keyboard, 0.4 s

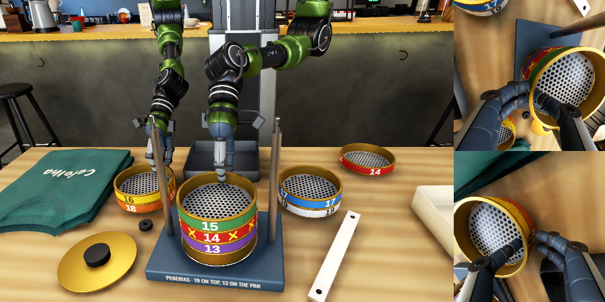R -204 432 710, -8 96 -26, 29 27 92, 21, tips 0 -20 146, 12 18 147, -12 18 147. L -19 346 524, -3 98 -21, -12 -21 -97, 0, tips 0 8 144, 12 -6 145, -12 -7 146. Base. Camera 485, -1 48 88, 100 3 0

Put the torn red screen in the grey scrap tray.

R> r14 s1 L> d3 r29 w16 k4
